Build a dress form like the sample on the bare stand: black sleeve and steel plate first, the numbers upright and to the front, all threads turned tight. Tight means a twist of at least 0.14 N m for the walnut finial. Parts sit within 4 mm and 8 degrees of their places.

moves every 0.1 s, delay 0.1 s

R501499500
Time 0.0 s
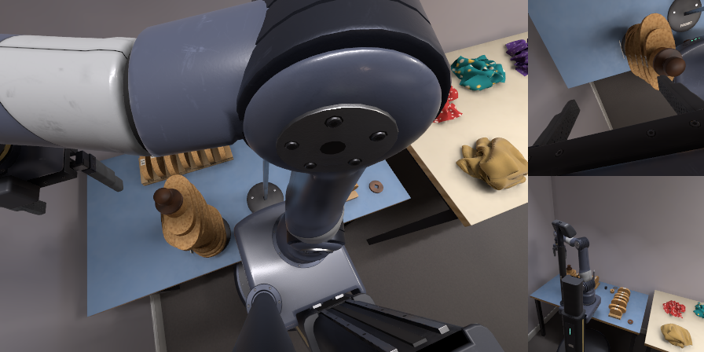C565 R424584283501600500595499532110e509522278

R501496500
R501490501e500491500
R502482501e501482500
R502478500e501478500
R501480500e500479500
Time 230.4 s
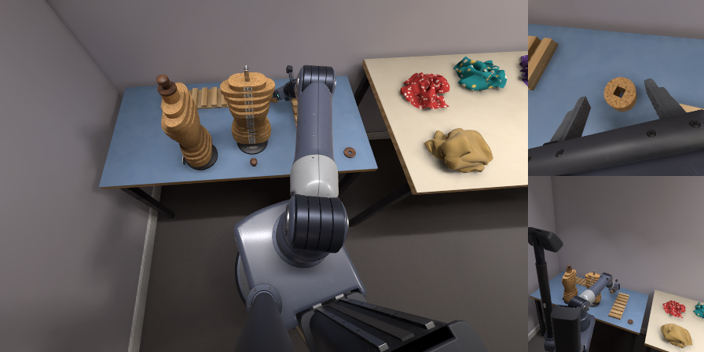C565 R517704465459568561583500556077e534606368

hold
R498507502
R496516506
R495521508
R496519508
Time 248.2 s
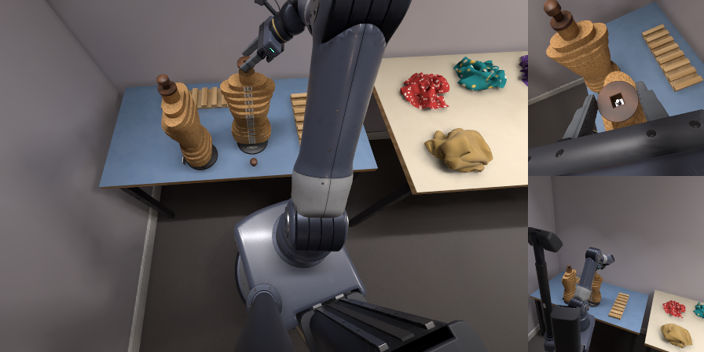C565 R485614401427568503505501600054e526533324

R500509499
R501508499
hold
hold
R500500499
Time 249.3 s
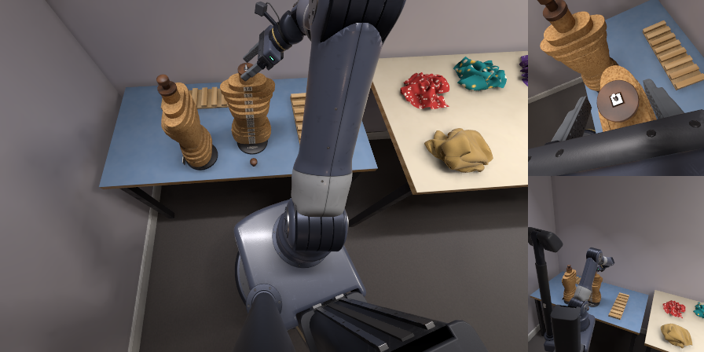C565 R485619401427568503504501600076e526535327

hold
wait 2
R508492499
R516484499500500500483
R521481498501500499500
R522484495501498497500
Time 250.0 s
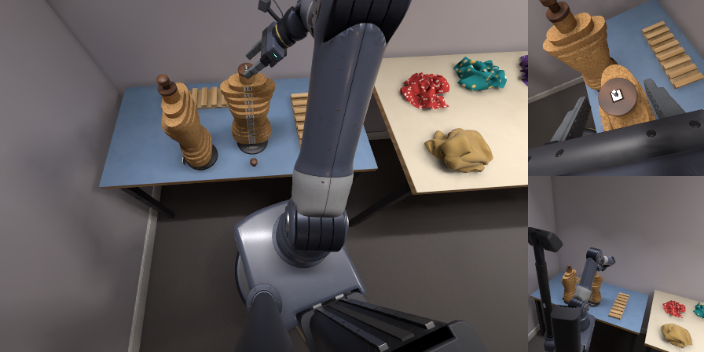C565 R488615401427568503505501600074e528534325

R522492485502495492500
R522502474503494488500
R517514463503492486500
R511525458503491486500
R505533457503491486500
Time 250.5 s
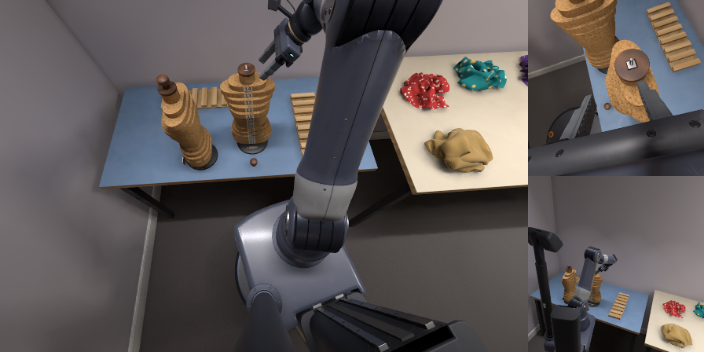C565 R499614391438579500496496600059e529529316

R501536459503492487500
R497538463502492488500
R496541466502492488500
R495544473502493488500
R494547480503493488500
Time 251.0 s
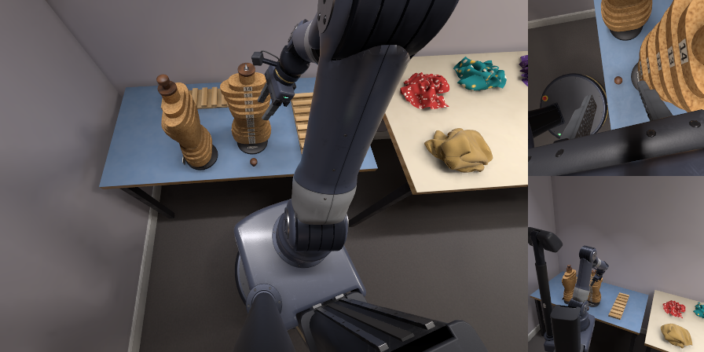C565 R499634370459591496479494598059e525525308

R493549486503492488500
R492550490503492488500
R492550494503493489500
R492551496503493490500
R492552498503493491500
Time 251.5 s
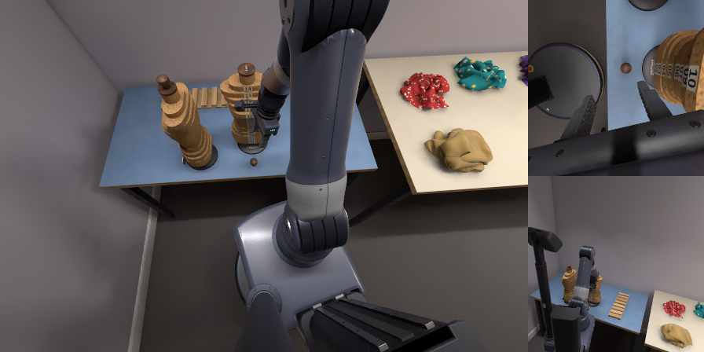C565 R495664362483598497463496593059e513535325

R493550499504493492500
R493550500504493493500
R493549503503493494500
R494548508501493495500
R494544512501494496500
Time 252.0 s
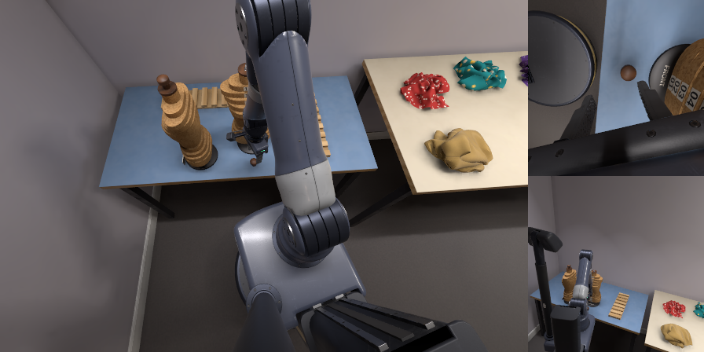C565 R491689362496600500451497587059e502549340

R496532513500495497500
R498522512499496498500
R500510507
hold
hold
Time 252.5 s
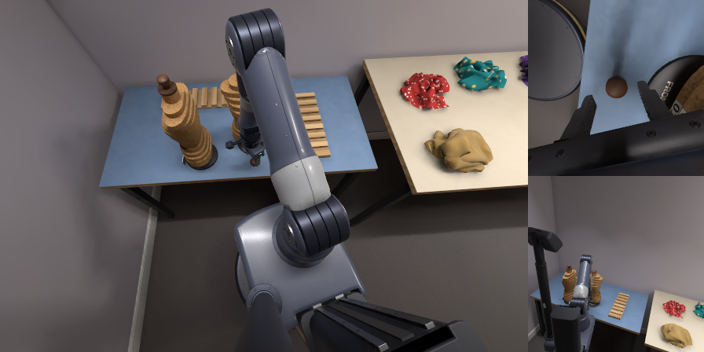C565 R489706368501600499444501583059e496565349

hold
R501509500
R502519500
R502521500
R501516500
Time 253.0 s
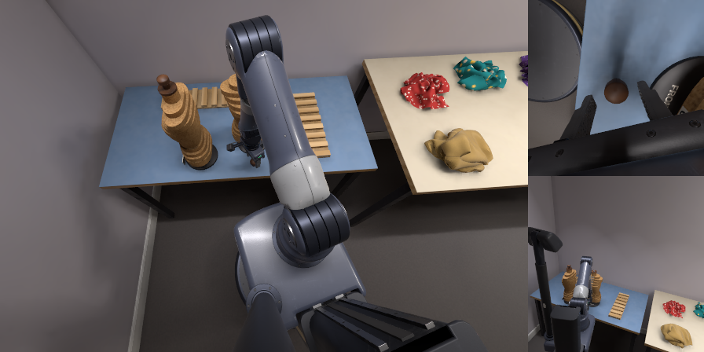C565 R489711368501600499444501583059e495568351

R501509499
hold
hold
R500499500501500500460
R500499500501500500460
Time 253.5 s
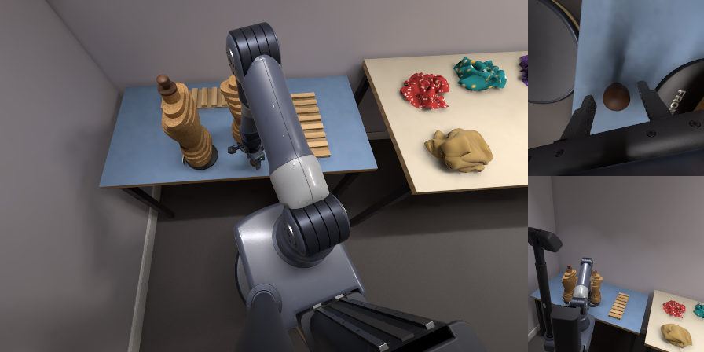C565 R489714368500600500444501583059e495572353

R501499499500500500460
R501500499500500500460
R501500500500500500463
hold
hold
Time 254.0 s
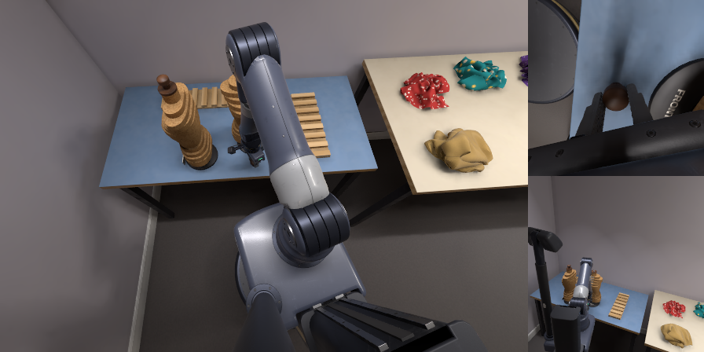C565 R489714369501600500444500583032e494572353

hold
R501487498501498501500
R501474495501496501500
R503461490502493501500
R505454487502491500500
R506449488502490500500
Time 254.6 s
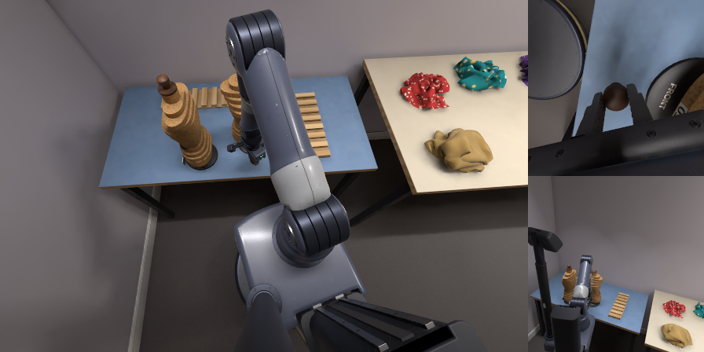C565 R490704366499600502439498579032e496563348

R506447492501490500500
R506445497500490500500
R505446500500490500500
R504447504500490500500
R503447507499491500500
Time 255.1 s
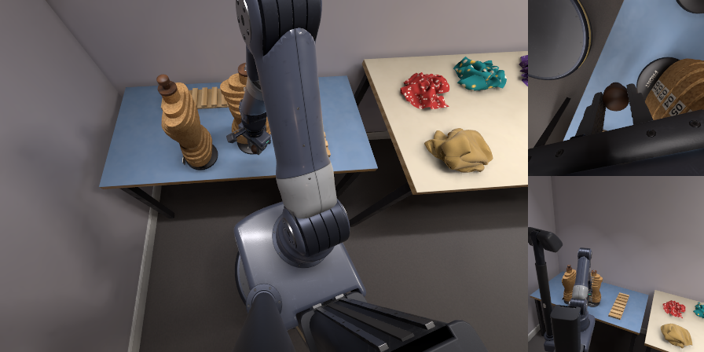C565 R492675363499600504425496566032e505539329

R502446510499490500500
R501446512499490499500
R500447514499490499500
R499447515499489500500
R499449516499489500500
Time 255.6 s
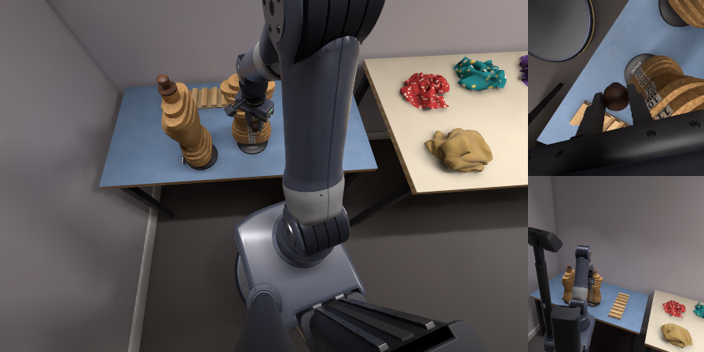C565 R493646369499600503414498551032e514528311

R499449518499490499500
R498451520499489499500
R496451523499488500500
R495454528499488500500
R493460533500488499500
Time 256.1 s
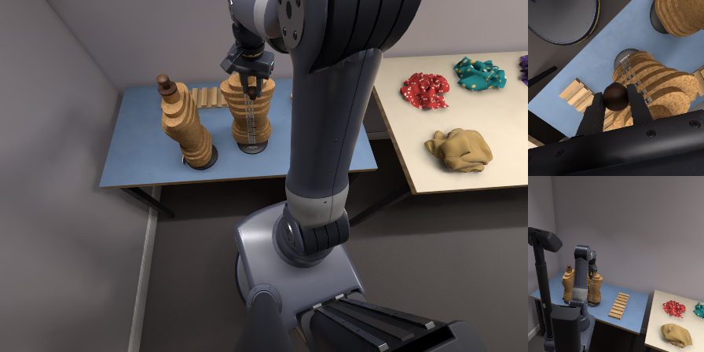C565 R492619379499600501405499532032e516525306

R491471540500487499500
R490483542500486500500
R492499533499488500500
R495510519500491500500
R498509509500495500500
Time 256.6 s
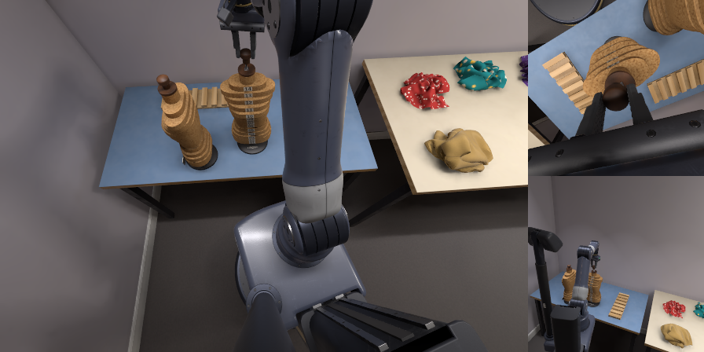C565 R487606398500600499400500509032e512532319

hold
hold
hold
hold
R501505499501500500500
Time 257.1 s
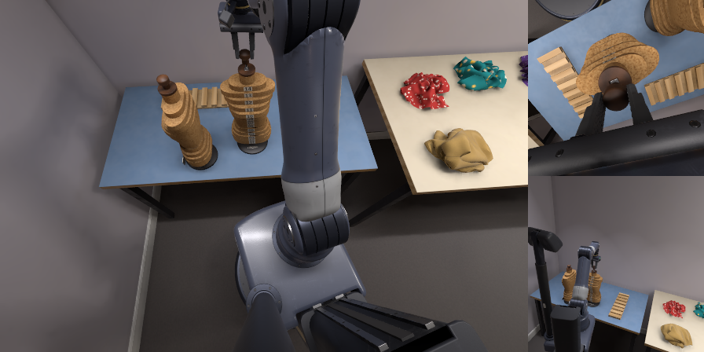C565 R487608401500600499400500504032e512533322

R501509499
R501506499
R501502499
hold
hold
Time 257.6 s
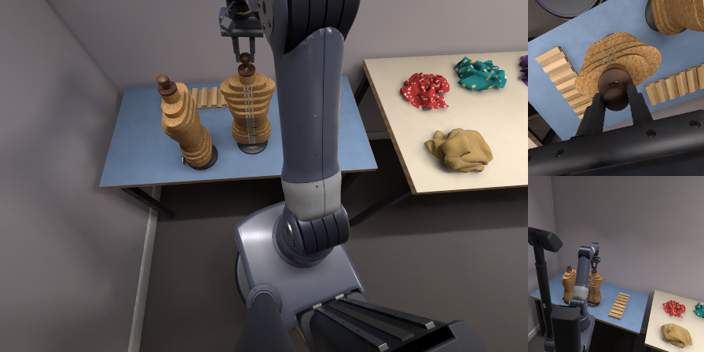C565 R487611401500600500400500504032e512533322

R500501499
R500503499
R500503499
R500502499
R500501499
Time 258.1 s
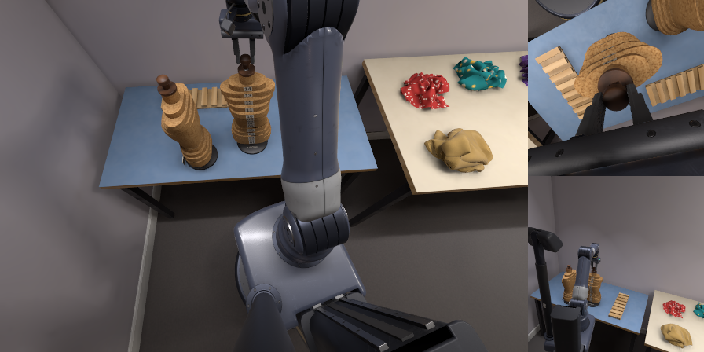C565 R487612401500600500400501504032e511533322

R500501499500503501500
R500501499500522500500
R500501499500543500500
R500501499500552501500
R500501499500555500500
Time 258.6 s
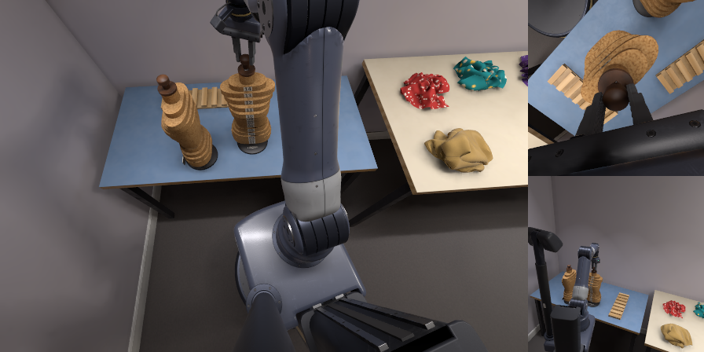C565 R487612401500600500411500545032e511533322

R500501499500554500500
R500501499500555500500
R500501499500555500500
R500501499500555500500
R500501499500554500500
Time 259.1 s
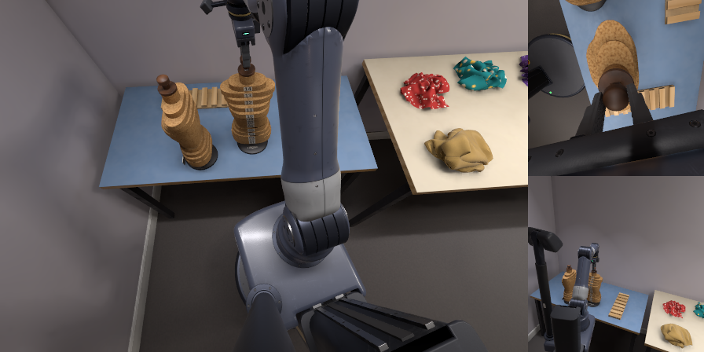C565 R487612401501600500490500599032e511534322

R500501499500555500500
R500501499500554500500
R500501499500555500500
R500501498500555500500
R500501498500554500500
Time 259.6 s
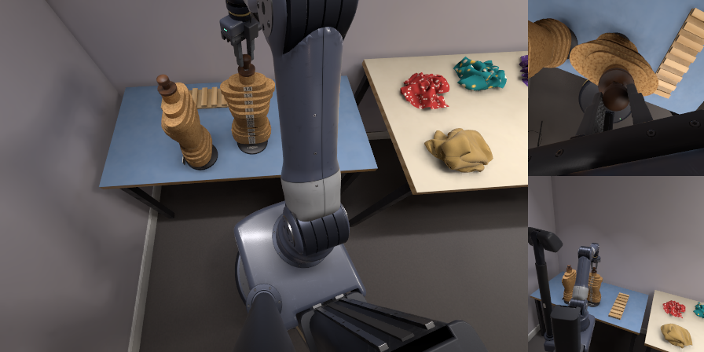C565 R487612401501600499579500562032e511534323

R500501498500555500500
R500501498499555500500
R500501498499554500500
R500501498500554500500
R500501498500554500500
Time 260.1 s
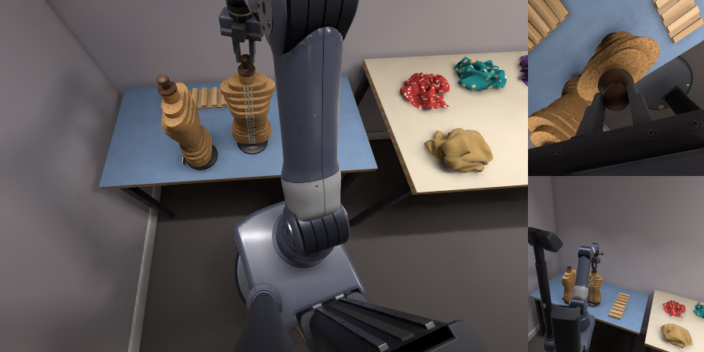C565 R487612401500600499594500466032e511534322

R500500498499555500500
R500500498499554500500
R500500498499555500500
R500500498499555500500
R500500499499554500500
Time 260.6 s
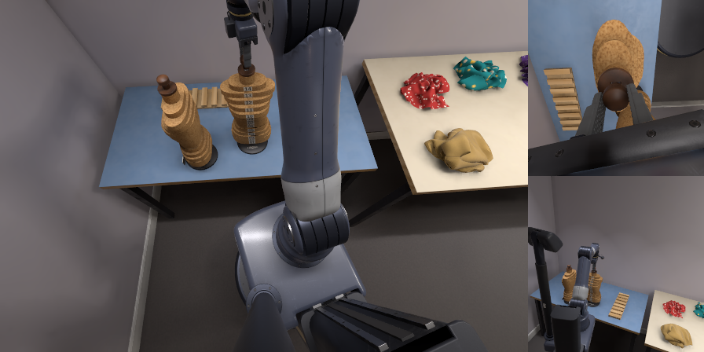C565 R487612401500600500521500402032e511534322

R500500499499554500500
R500500499499555500500
R500500499499555500500
R500500499500551500500
R500500499500531501500
